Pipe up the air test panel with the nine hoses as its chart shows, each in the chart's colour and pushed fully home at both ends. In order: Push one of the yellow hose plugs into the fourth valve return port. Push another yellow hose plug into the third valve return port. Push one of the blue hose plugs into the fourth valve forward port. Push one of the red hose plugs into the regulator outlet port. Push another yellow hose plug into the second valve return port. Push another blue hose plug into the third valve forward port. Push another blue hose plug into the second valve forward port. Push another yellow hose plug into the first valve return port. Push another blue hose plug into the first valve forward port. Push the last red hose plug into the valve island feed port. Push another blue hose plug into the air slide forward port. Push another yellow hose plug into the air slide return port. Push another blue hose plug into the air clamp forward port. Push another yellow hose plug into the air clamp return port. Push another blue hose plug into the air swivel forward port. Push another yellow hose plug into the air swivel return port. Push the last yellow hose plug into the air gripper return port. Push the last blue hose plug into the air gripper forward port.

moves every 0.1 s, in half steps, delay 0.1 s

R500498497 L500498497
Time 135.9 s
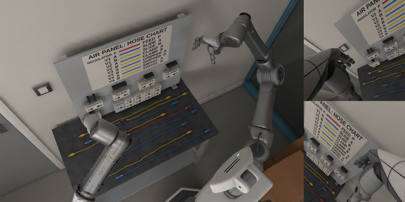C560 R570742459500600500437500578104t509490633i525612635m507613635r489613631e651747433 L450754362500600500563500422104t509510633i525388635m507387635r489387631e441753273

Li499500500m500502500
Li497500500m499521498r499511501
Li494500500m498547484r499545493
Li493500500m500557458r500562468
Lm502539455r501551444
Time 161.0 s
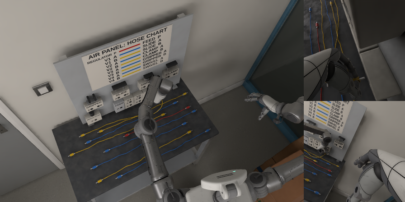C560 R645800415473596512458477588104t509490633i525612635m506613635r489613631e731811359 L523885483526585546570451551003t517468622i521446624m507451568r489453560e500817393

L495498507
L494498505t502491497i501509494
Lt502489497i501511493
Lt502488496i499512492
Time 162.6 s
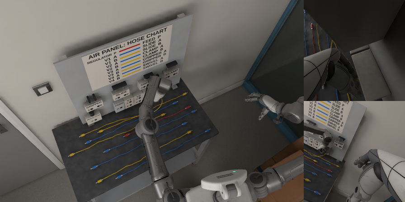C560 R645800415473596512458477588104t509490633i525612635m506613635r489613631e731811359 L521885486527584547572450548003t517468623i520446624m507451568r489453560e502819394

L490500513t504474489i506524481
L492498512t504472488i506526479
L492498512t503469486i507528476
Lt504468484i508529474
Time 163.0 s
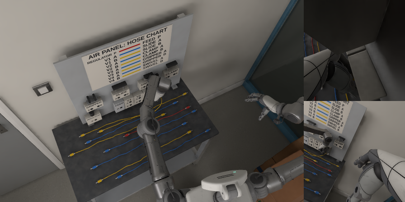C560 R645800415473596512458477588104t509490633i525612635m506613635r489613631e731811359 L521885487528584546572450548002t517467622i520446624m507451568r489453560e504821394

L492498506501498502500t504468484
L496498501t504468484
L498498497t504468484
Lt504468484
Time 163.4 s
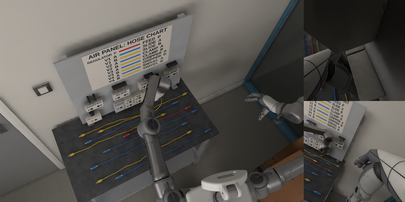C560 R645800415473596512458477588104t509490633i525612635m506613635r489613631e731811359 L520885488527584547572450548002t517466622i520446624m507451568r489453560e504820394

Lt504468484
Lt504468484
Lt504468484
Lt504468484
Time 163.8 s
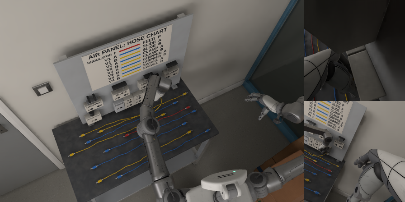C560 R645800415473596512458477588104t509490633i525612635m506613635r489613631e731811359 L520885488527584547572450548002t517466623i520445624m507451568r489453560e503820394

L496500501t504468484
L495500504t504468484
L494500505t504468484
L493502508t504468484
Lt504468484
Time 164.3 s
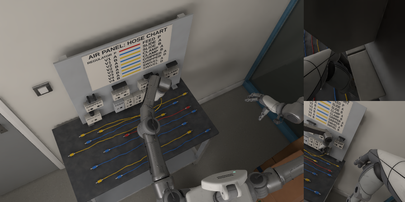C560 R645800415473596512458477588104t509490633i525612635m506613635r489613631e731811359 L521885488527584547572450548002t517466623i520445624m507451568r489453560e504820394

L492502506t504468484
L489502506t504468484
Lt504468484
L489500506t504468484
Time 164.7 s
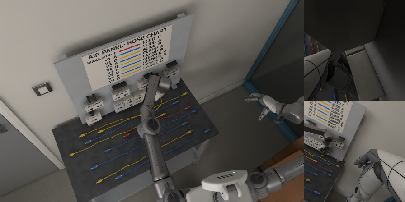C560 R646800415473596512458477588104t509490633i525612635m506613635r489613631e731811359 L520885488527584547572450548002t517466623i520445624m507451568r489453560e504821394

L489498506t504468484
L491496507t504468484
Lt504468484
L493496508t504469484i508530474
Lt504469484
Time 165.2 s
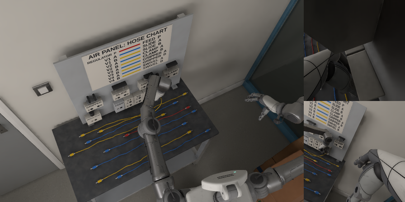C560 R645800415473596512458477588104t509490633i525612635m506613635r489613631e731811359 L520885488527584547572450548001t517466623i520445624m507451568r489453560e504821395

L493498508t504469484
L493500508t504469484
L492500509t504469484
L491500507t504469484
Lt504469484
Lt504469484
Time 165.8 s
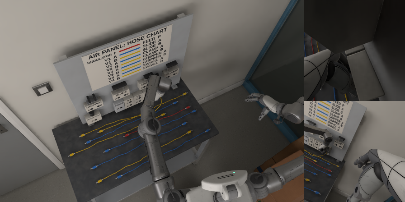C560 R645800415473596512458477588104t509490633i525612635m506613635r489613631e731811359 L520885488527584547572450548001t517465623i520445624m507451568r489453560e505821395

L491498507t504469484
Lt504469484
Lt504469484
L499500498500500500500t504469484
Lt504469484
Lt504469484
R499498496 L497500500t504469484
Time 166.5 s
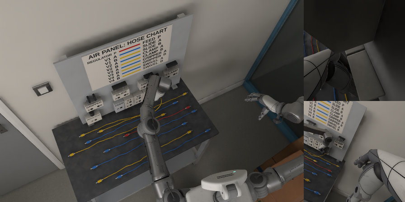C560 R645800416473596512458478588104t509490633i525612635m506613635r489613631e731811359 L520885488527584547572450548001t517466623i520445624m507451568r489453560e504820394

L500498497t504469484
Lt504469484
Lt504469484
Lt504469484
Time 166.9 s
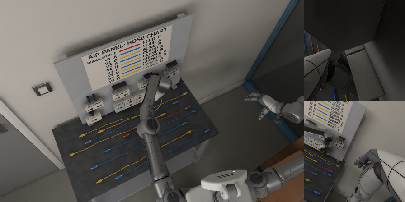C560 R645800416473596512458478588104t509490633i525612635m506613635r489613631e731811359 L520885488527584547572451548001t517465623i520445624m507451568r489453560e504820394

L499498496t504469484
Lt504469484
Lt504469484
Lt504469484
Lt503474488i506526480
Lt501490497i502511494
L499498498t500501500i500499500
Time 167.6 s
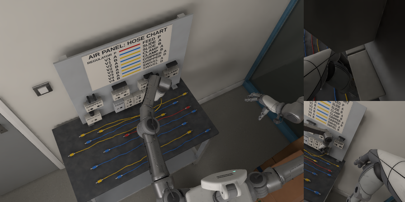C560 R645800415473596512458477588104t509490633i525612635m506613635r489613631e731811358 L521885488527584547572451548001t517466623i520445624m507451568r489453560e503820394

hold
Lt500501500i499499500
Lt500501500
Lt500503500i500498500
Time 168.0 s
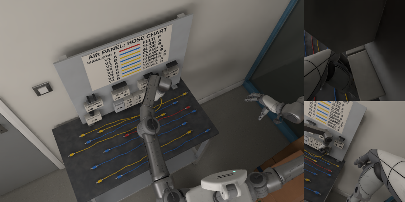C560 R645800415473596512458477588104t509490633i525612635m506613635r489613631e731811359 L520885488527584547572451548004t517467623i520443625m507451568r489453560e504820394

Lt499507500i499492500m500500502r500501503
Li498487499m500504505r500501505
Lt500503499m500501506r500501506
Lt500499499i499496499m499500507r500501506
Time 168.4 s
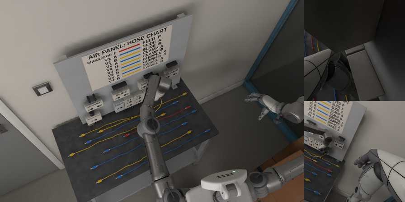C560 R645800415473596512458477588104t509490633i525612635m506613635r489613631e731811358 L521885488527584547572451548013t516473623i518435624m507452570r489454563e504820394

Lt500497500m499500507r500501505
Li500501500m500500505r500502504
L496498498t500497500
L494500502502498499500t500497500m500499502
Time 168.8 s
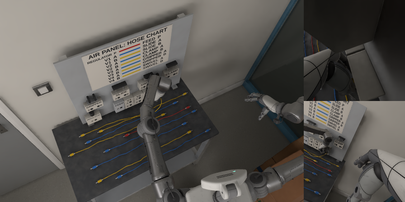C560 R645800415473596512458477588104t509490633i525612635m506613635r489613631e731811358 L521885488527584547572451548013t516471622i518431623m507454579r489456570e504820394

L496500495
L500498487t500497500
L502498486r500500501
L501498489
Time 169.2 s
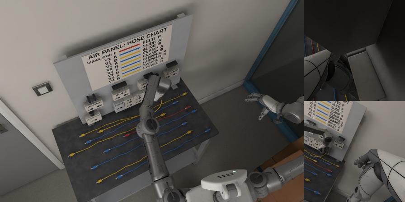C560 R645800415473596512458477588104t509490633i525612635m506613635r489613631e731811359 L520885487527584547572450548010t517468622i518431624m507453580r489457571e502820394

hold
L498498494500498500500
hold
L498498497
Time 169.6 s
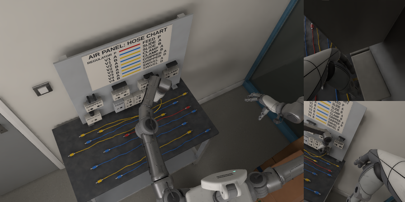C560 R645800415473596512458477588104t509490633i525612635m506613635r489613631e731811358 L521885486526584547572450549010t517468623i518431624m507453580r489457572e501819393

Li500501500
Li500505500
hold
Li500505500
Li500505500
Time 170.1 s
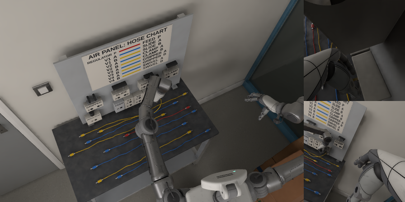C560 R645800415473596512458477588104t509490633i525612635m506613635r489613631e731811359 L521885486526584547571450549008t517468623i518434624m507453580r489457572e501819393

Li500505500
Li501505500
Li501506500
Lt500498499i500501499
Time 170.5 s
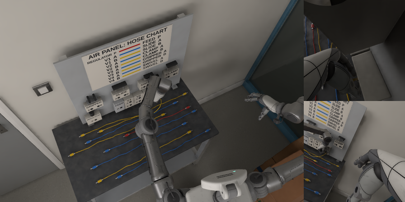C560 R645800415473596512458477588104t509490633i525612635m506613635r489613631e731811359 L521885486526584547571450549006t517468623i519440624m507453580r489457572e501819393

Lt501491497i501506496m500500499r500500498
Lt502480493i503515490m500500496r500500497
Lt503470487i505523483r500500497
Lt504466484i506526480m500500497r500500497
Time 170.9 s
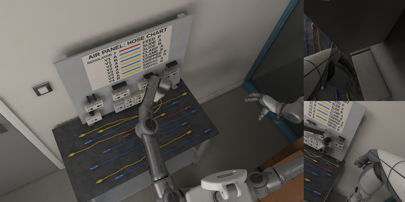C560 R645800415473596512458477588104t509490633i525612635m506613635r489613631e731811359 L521885486526584547571450549003t517467622i520444622m507453579r489457570e501819393

Lt505465483i506526480m500500497r500500497
Lt505465482m500500497r500500497
Lt505464481i506525481m500500497r500499497
Lt505464480m500500497r500499497
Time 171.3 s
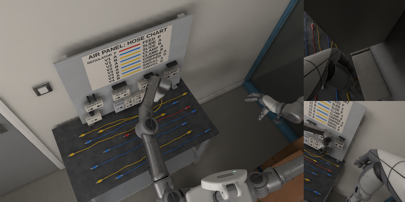C560 R645800415473596512458477588104t509490633i525612635m506613635r489613631e731811359 L521885486526584548572450549002t517467624i520446622m507452574r489456566e501819393

Lt505463479m500500497r500499497
L498500497t505463479i505523482m500500497r500499497
L499500496t505463479m500500497
L499500493t505463479m500499497r500499498
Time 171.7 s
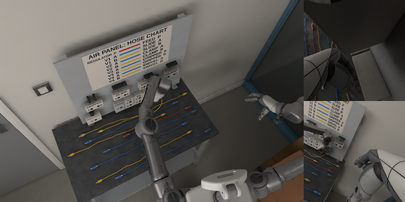C560 R645800415473596512458477588104t509490633i525612635m506613635r489613631e731811359 L521885486526584548571450549002t517467624i520446621m507452571r489455562e501819393

Lt505464479i505523483r500499499
L498500497t505463478
L496498501t506463478i505522484
L492498506t506463478
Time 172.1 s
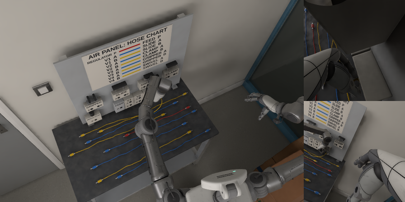C560 R645800415473596512458477588104t509490633i525612635m506613635r489613631e731811359 L521885486526584548571450549002t516467625i521447621m507451568r489454560e501818393

L490500510t506464478
L488500514t506464478i505522485
L488502514t506464478i505521486
L488502514t505464479i505523483
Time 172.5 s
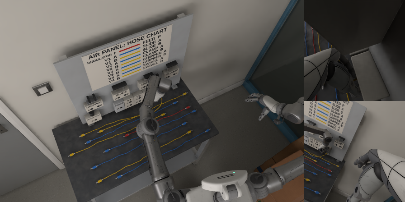C560 R646800415473596512458477588104t509490633i525612635m506613635r489613631e731811359 L521885486527584547572450549002t517467625i520447620m507451568r489454560e503820394

L490502510t505464479
L492502503t505464479i505521485
L495502494t505463480i504521486
L497502492t505463480
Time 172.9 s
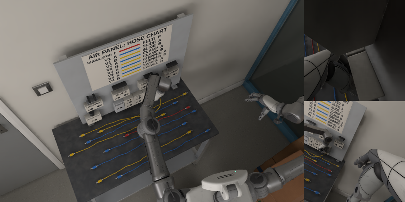C560 R646800415473596512458477588104t509490633i525612635m506613635r489613631e731811359 L520884488527584548572450548000t517463624i522452617m507451568r489454560e503820394

Lt505463479i505521484
Lt505462478i505521482
Lt505461478i505521482
Lt505461478
Lt505461478
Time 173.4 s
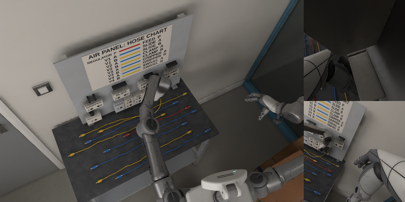C560 R645800415473596512458477588104t509490633i525612635m506613635r489613631e731811359 L520884488526584548571450549000t517464625i522453619m507451568r489454560e503819394

L494504499t505461478
L492506506t506461477
L492506509t506461477
L490508510t506461477
L489508509t506461477
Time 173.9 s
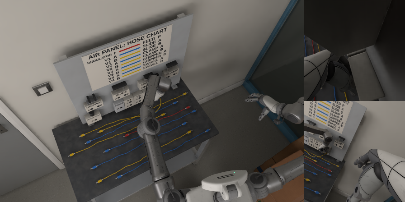C560 R646800415473596512458477588104t509490633i525612635m506613635r489613631e731811359 L520884488526584547571450549000t517463625i521453619m507451568r489454560e504821394

L488508507t505461478
L485508507t505461478
L485506507t505461478
L485504507t505461477
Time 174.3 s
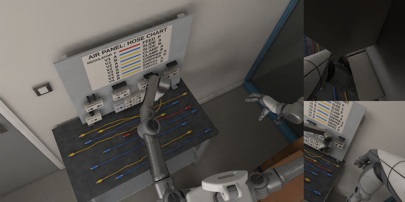C560 R646800415473596512458477588104t509490633i525612635m506613635r489613631e731811359 L520884488527584548572450548000t517464625i521453619m507451568r489454560e504821394

L487502506t506461477
L488500507t506461478
L489500509t506461478
L492500509t506461477
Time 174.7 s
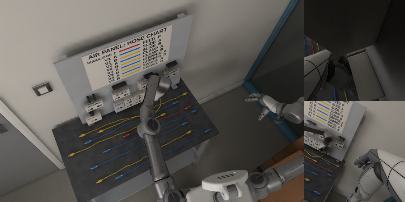C560 R646800415473596512458477588104t509490633i525612635m506613635r489613631e731811359 L520884488527584547572450548000t517463625i521453619m507451568r489454560e504820394

L492502509t506462477
L492504509t506462477
L491506507t506462477
Lt506462477
L489504506t506462477
Lt506462477
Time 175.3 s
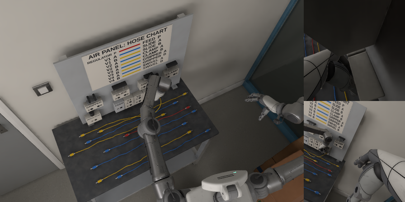C560 R645800415473596512458477588104t509490633i525612635m506613635r489613631e731811359 L520884488526584548572450549000t517463625i521453619m507451568r489454560e504821394

L489504506t506462477
Lt506462477
Lt506462477
L489504506t505463479
L490504503t504470484i503514489m500500502r500500502
L492502499t501488493i499496500m500500505r500502506
L492500496t500503497i497480504m500501510r500502507
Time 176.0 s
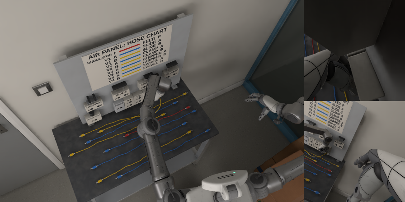C560 R646800415473596512458477588104t509490633i525612635m506613635r489613631e731811359 L520884488526584548572450548000t517463625i521453619m507451568r489454561e503820394

L493500495t499506498i496478505m500501506r500501506
L495498494500500500500t499506499i496480506r500501506
Lt500503499i499491502m499500502
L502494493501502502500i500498500
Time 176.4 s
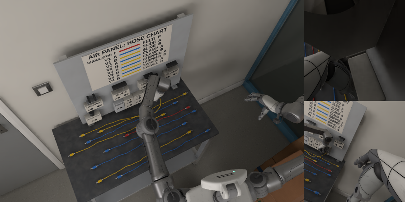C560 R645800416473596512457478588104t509490633i525612635m506613635r489613631e731811359 L519885488526584548572450549011t516469623i518431623m507453576r489456569e502820394

L507496492504504502500i500501500m500500502
L510498490505504503500t500499500m500500502
L510498487505506503500m500500502
L510500490504506502500
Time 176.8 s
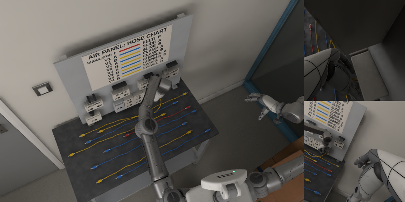C560 R645800415473596512458477588104t509490633i525612635m506613635r489613631e731811359 L521884487526583549574450546013t516470622i518429624m507453579r489457572e500818393

L506504495503504500500
L504504499
L503504500
hold
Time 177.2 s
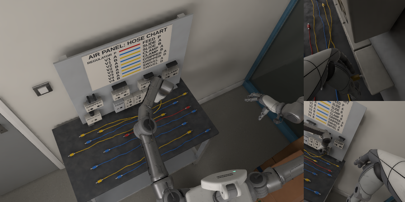C560 R645800415473596512458477588104t509490633i525612635m506613635r489613631e731811359 L523885486526582550576450542012t516469622i518429624m507453580r489457572e499817392

hold
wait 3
L498498497
L496498498
hold
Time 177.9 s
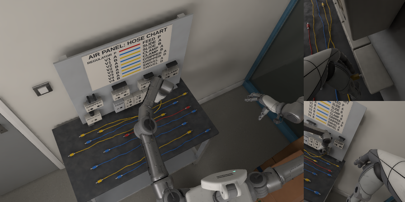C560 R645800415473596512458477588104t509490633i525612635m506613635r489613631e731811358 L523886486527582550575450542012t516469622i518429624m507453580r489457572e499817393

hold
L502498496501500502500
L503496495
L503494495
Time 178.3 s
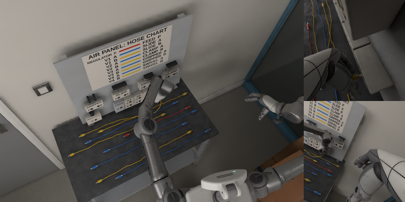C560 R645800415473596512458477588104t509490633i525612635m506613635r489613631e731811358 L523886486526582550576450542012t516469622i518429624m507453580r489457572e500817393

L503496495
hold
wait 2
Lt500497500i500504500
Lt501496500i501505500
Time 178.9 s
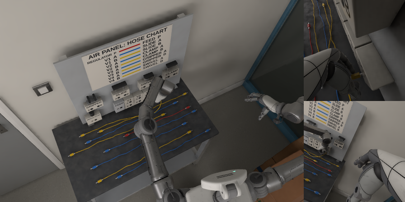C560 R645800415473596512458477588104t509490633i525612635m506613635r489613631e731811359 L524885486526582550576450542012t516469622i518429624m507453580r489457572e500817392

Lt501496500i501506500
Lt501496500i501506499
Lt501496500i500501499
Lt501496500
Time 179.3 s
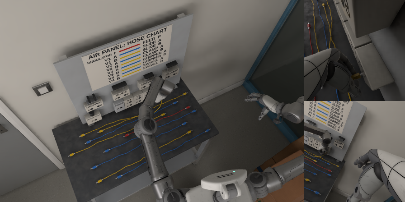C560 R645800415473596512458477588104t509490633i525612635m506613635r489613631e731811359 L524885486526582550576450542005t517465622i519435624m507453580r489457572e500817392

Lt500501500i500501500
Lt501490496i502513495m500500499r500500498
Lt502478490i504524487m500500496r500500497
Lt503471485i506528481r500500497
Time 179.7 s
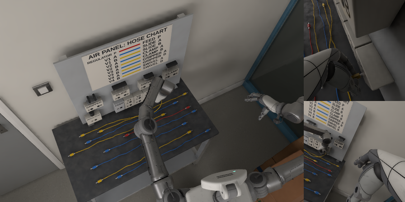C560 R645800415473596512458477588104t509490633i525612635m506613635r489613631e731811359 L524885486526582550576450542000t518461621i519437623m507453580r489457571e500817392

Lt503472485m500500497r500500497
Lt503470485i505529480m500500497r500500497
Lt503475488i505525484m500500497r500500497
Lt502480491i504520488m500500497r500499497
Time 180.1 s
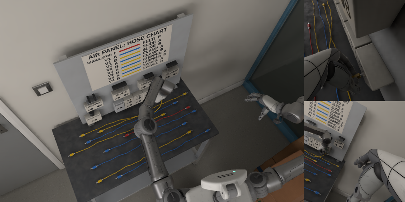C560 R645800415473596512458477588104t509490633i525612635m506613635r489613631e731811359 L524885486526582550576450542000t518460621i520438623m507453575r489457567e500816392

Lt501485494i502515492m500500497r500499497
Lt501486494i502513493m500500497r500499497
L500498497500502500500t501486494i503513493m500500497r500499497
L499498498500504500500t501486494m500499497
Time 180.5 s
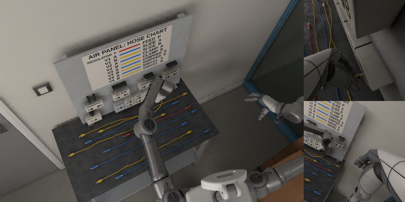C560 R645800415473596512458477588104t509490633i525612635m506613635r489613631e731811359 L524885486526582550576450542000t518460622i519439623m507453571r489455563e500816392

L499496498502506499500t501484493i503515492r500499498
L499496498503506500500t502481491i503519489r500498499
L500496500t502478489i503522486
L497498502500502500500t503476488i505523486
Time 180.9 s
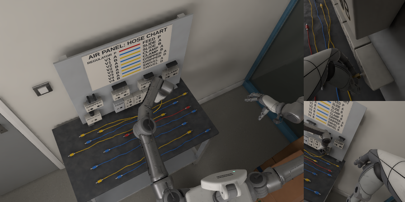C560 R645800415473596512458477588104t509490633i525612635m506613635r489613631e731811359 L523885486528582550577450539000t518460622i519438623m507452568r489454560e498816392

L495498507t502478489i504521487
L493496511t503475487i505524484
L491498515t503472485i506527482
L490498516t504470483i507528480
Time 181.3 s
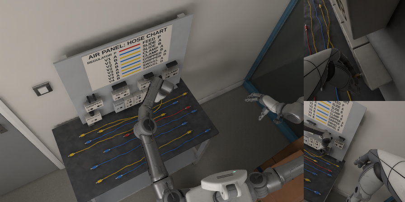C560 R645800415473596512458477588104t509490633i525612635m506613635r489613631e731811359 L523885486528582549578450539000t518460622i519438623m507452568r489453560e499817392

L490498516t504470484
Lt504470484
L495498507t504471484
L497500502t504471483
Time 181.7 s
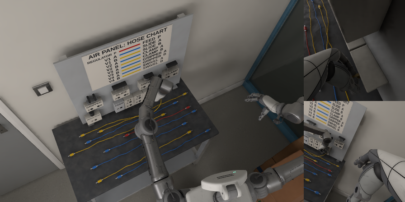C560 R645800415473596512458477588104t509490633i525612635m506613635r489613631e731811359 L522885487528582549577450539000t518459622i519438623m507452568r489453560e500818393

L499500498t504471483
Lt504471484
Lt504471484
L500498500t504471484
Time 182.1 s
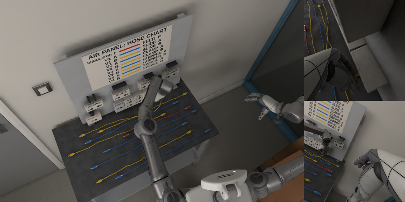C560 R645800415473596512458477588104t509490633i525612635m506613635r489613631e731811359 L522885487528582550577450539000t518460622i519438623m507452568r489453560e500817393

Lt504471483
L499498498t504471483
Lt504471484
Lt504471484
Lt504471483
Lt504471483
Lt504471483
Lt504471483
Lt504471483
Lt503474486i506525483
Lt501489495i502512494
Lt500501500i500500501
Li500499500
Lt500501500
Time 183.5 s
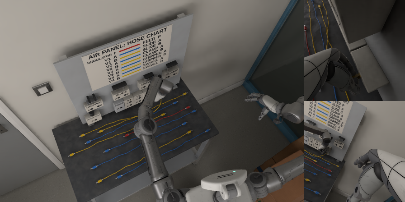C560 R645800415473596512458477588104t509490633i525612635m506613635r489613631e731811358 L522884487528582550578450539000t518461622i519437624m507452568r489453560e499817392

L499500498t500501500i500499500
Lt500503500i500498500
Lt499506500i499494500m500501502r500501502
Lt499507500i499491500m500501506r500503506
Lt499506500i499494500m500502508r500503507
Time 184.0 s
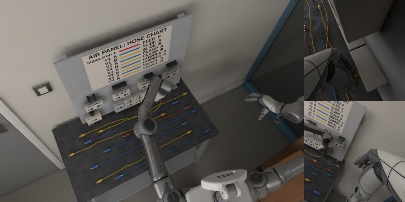C560 R645800415473596512458477588104t509490633i525612635m506613635r489613631e731811358 L523885487528582550578450538007t517465622i518432623m507452569r489454561e499817392

Li500498500m500501508r500502507
Li500501500m500500506r500501505
hold
hold
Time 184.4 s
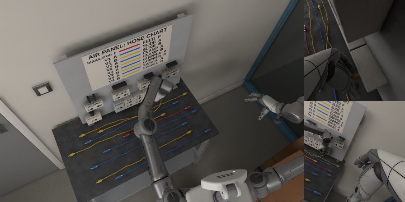C560 R645800415473596512458477588104t509490633i525612635m506613635r489613631e731811358 L522885487528582550578450539013t516470622i518428623m507454579r489457570e499817392

Lr500500501
L499496496
L499494493
L499486486500502500500
L498480478500504500500
L505476471501508502500
